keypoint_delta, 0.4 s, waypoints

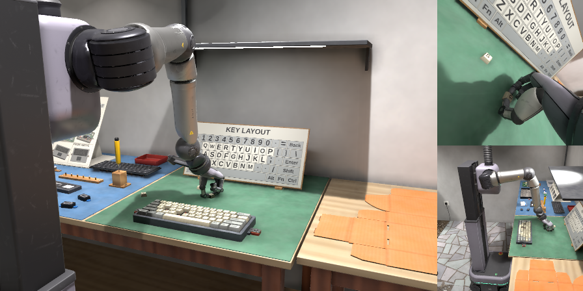R -25 423 1122, 0 100 0, 74 0 67, 6, tips 14 25 90, 15 51 92, 6 37 56, -9 35 50. Base. Camera 421, 0 22 97, 100 1 0

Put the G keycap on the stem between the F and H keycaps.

R498481492504500502495500498t500502499i500497499m500500500r500500500 B500500500
